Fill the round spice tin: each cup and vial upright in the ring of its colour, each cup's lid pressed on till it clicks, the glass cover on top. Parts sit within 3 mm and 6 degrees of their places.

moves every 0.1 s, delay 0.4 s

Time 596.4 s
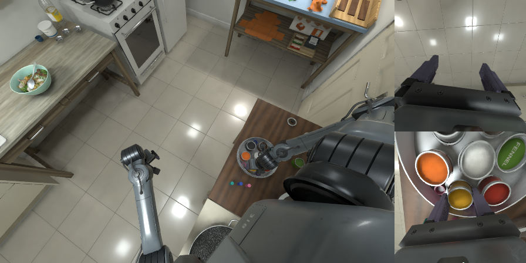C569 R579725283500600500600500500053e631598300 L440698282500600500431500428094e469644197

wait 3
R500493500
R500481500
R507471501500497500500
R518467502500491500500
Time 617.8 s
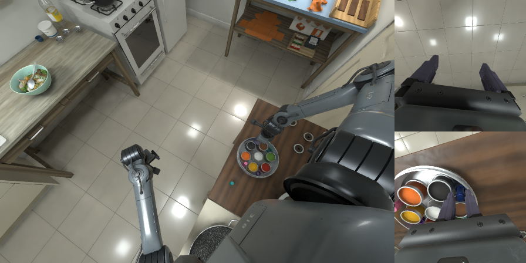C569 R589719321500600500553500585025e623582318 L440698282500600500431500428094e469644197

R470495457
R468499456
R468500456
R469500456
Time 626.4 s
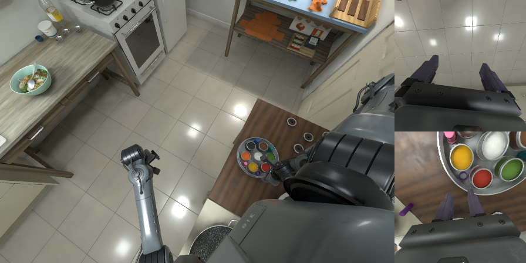C569 R587710264501600500565500576034e632590303 L440698282500600500431500428094e469644197

R477501453501504500500
R477502454501504500500
R481506461500504500500
R487511473500504500500
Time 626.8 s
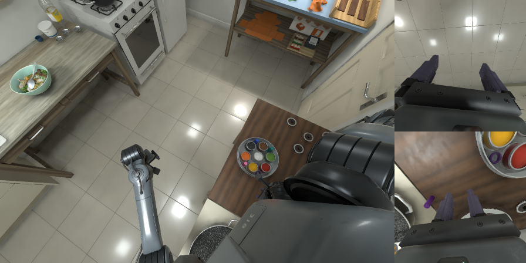C569 R579710245500600499569500572034e634602288 L440698282500600500431500428094e469644197

R493511485501504500500
R497505493
hold
R500500501
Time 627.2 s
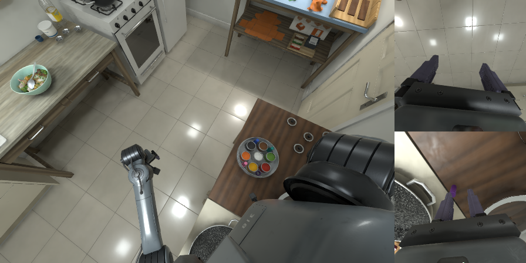C569 R569712225500600499574501567034e631616266 L440698282500600500431500428094e469644197

hold
R500504500
R500512500
R500516500
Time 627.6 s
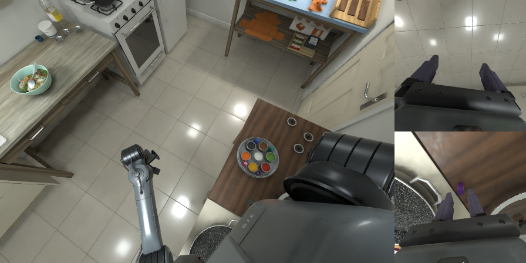C569 R567714221500600500576500565034e628619261 L440698283500600500431500428094e469644197

R500513500
R501508501499500500478
R500504500
hold
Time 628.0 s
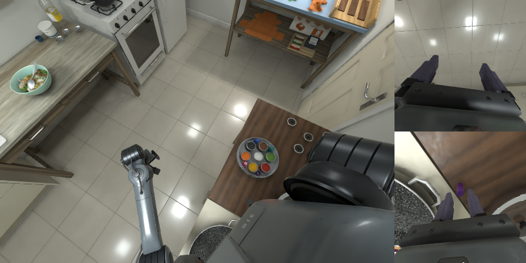C569 R567718221500600500576500565034e628620261 L440698282500600500431500428094e469644197

hold
hold
hold
hold
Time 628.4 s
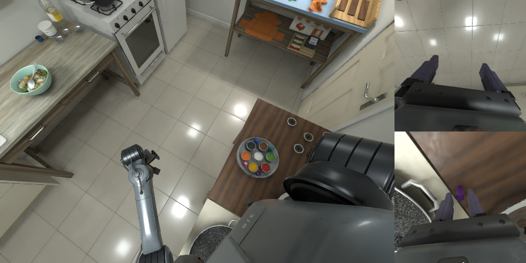C569 R567721221500600499576500565029e627620261 L440698283500600500431500428094e469644197

hold
R501487501
R501474503
R505465511
R508462522
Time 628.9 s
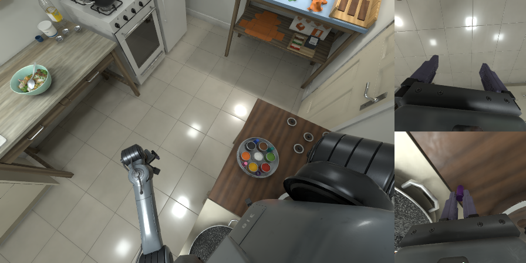C569 R567721221500600499576501565017e627620261 L440698282500600500431500428094e469644197

R513470534
R517483544
R518493550
R519497551
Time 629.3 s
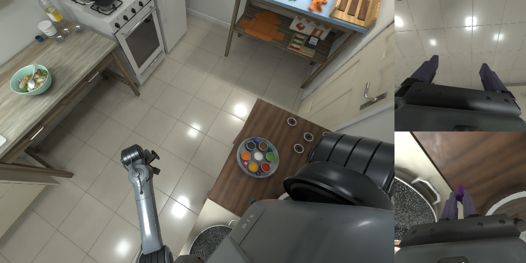C569 R569707226500600499576501565017e631615267 L440698282500600500431500428094e469644197

R519499550
R519500549
R519501548
R518502546
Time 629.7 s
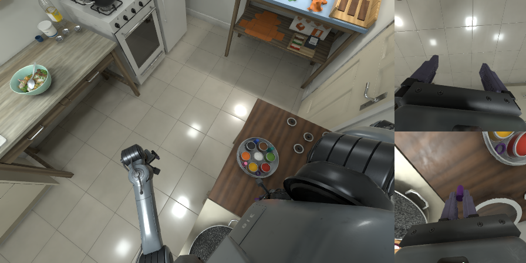C569 R576702244500600500576500565017e635604284 L440698282500600500431500428094e469644197

R515503538
R511504527
R505503514
hold
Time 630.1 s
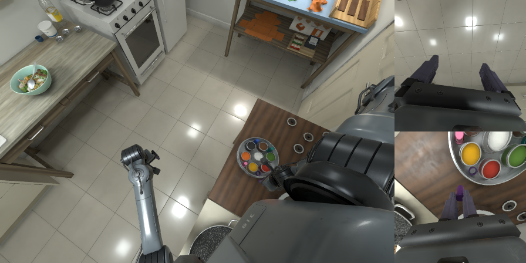C569 R584703265500600500576500565017e630586308 L440698282500600500431500428094e469644197

hold
hold
hold
R500512499
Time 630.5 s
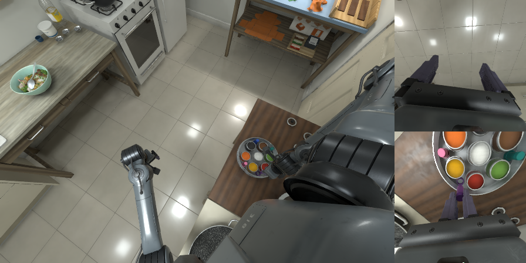C569 R588704275500600500576500565017e626577316 L440698282500600500431500428094e469644197

R500523499
R500523499
R500519500
R500515501
R500512500
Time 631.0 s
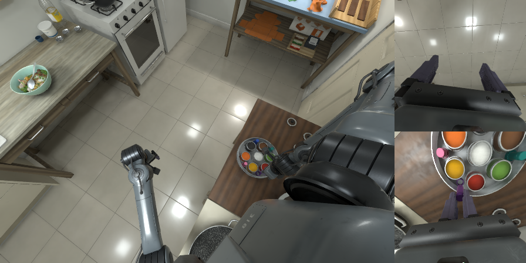C569 R588707275500600500576500565017e627579315 L440698283500600500431500428094e469644197

R500511500
R500511500
R499509500
R500507500
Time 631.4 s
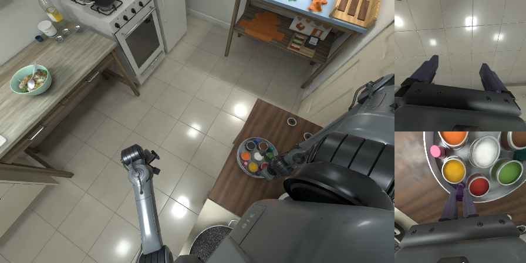C569 R588716275500600499576500565017e629588309 L440698282500600500431500428094e469644197

hold
hold
hold
R500501500500500500510
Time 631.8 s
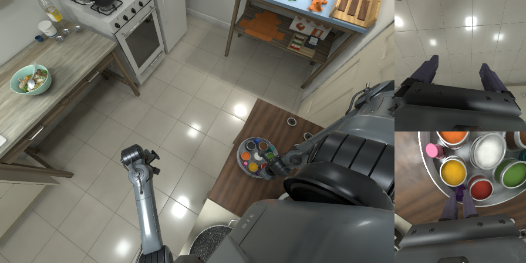C569 R588720275500600500576500565017e629590307 L440698282500600500431500428094e469644197

R500501500500500500508
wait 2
R500497500
R501486500
R504477500
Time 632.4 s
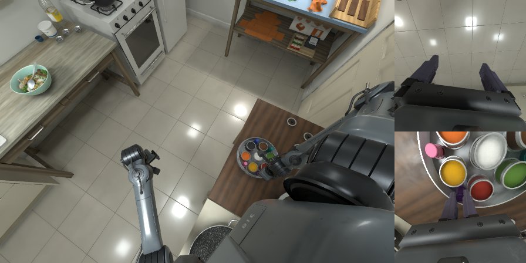C569 R588720275500600500576500565021e629591307 L440698282500600500431500428094e469644197

R520478497
R539485493500500500507
R550493490
R553498490
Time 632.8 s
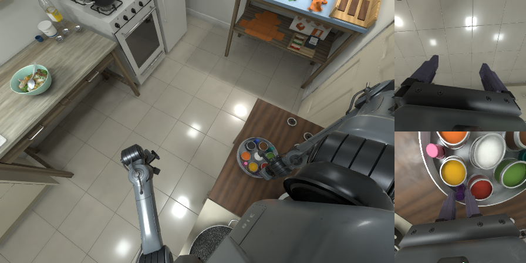C569 R588718275500600500576500565025e629589308 L440698282500600500431500428094e469644197

R553500490
R554500490
R554500490
R552501491
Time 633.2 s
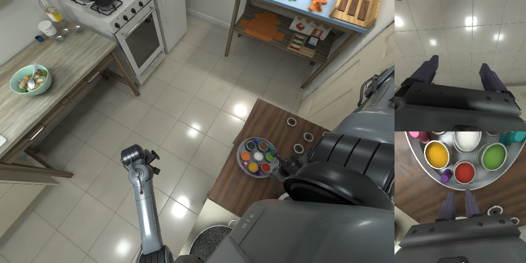C569 R602711272500600499576500565025e629580312 L440698282500600500431500428094e469644197

R548508491
R543515492
R527521494
R512523498
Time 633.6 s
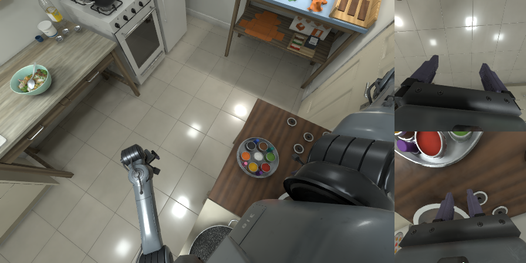C569 R626711268500600500576501565032e631578310 L440698282500600500431500428094e469644197

R503516500
hold
hold
hold
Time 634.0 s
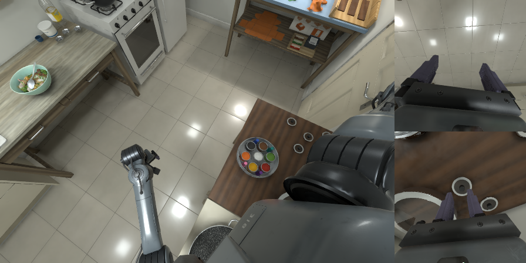C569 R644717265499600500576501565032e635583303 L440698282500600500431500428094e469644197

R500510500
R500519500
R499519500
R500514501500500499476
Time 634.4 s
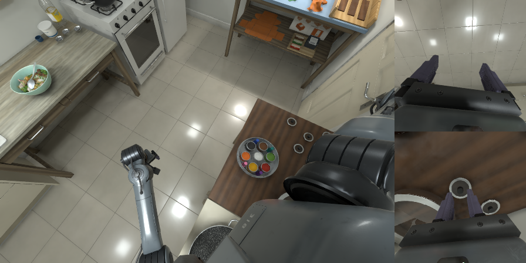C569 R644721265500600500576500565032e635585301 L440698282500600500431500428094e469644197

R500507500
R500503500
hold
hold
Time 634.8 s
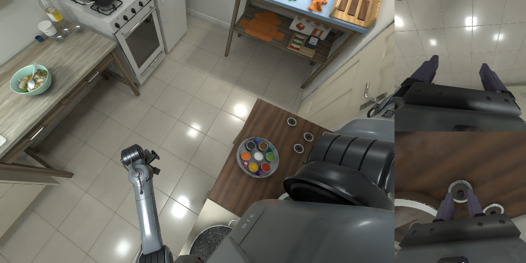C569 R644728265500600500576500565032e636591297 L440698282500600500431500428094e469644197

hold
hold
hold
R500487500
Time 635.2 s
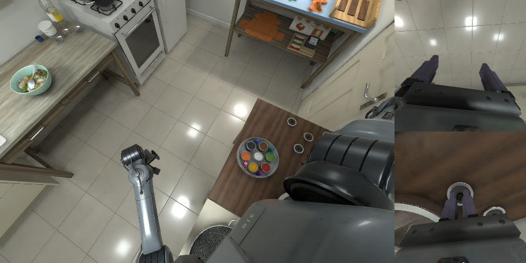C569 R645729265501600500576500565015e636591296 L440698282500600500431500428094e469644197

R498473501
R491464506
R479462510
R466471515
R457482520
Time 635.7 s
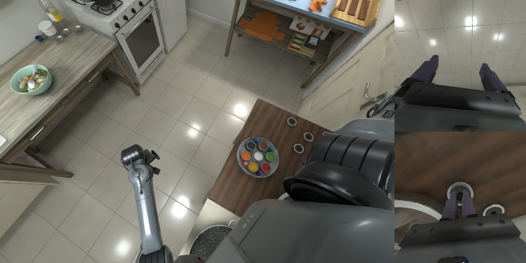C569 R644723265501600500576500565014e635587300 L440698282500600500431500428094e469644197

R452492522
R451498523
R451500523
R451500523
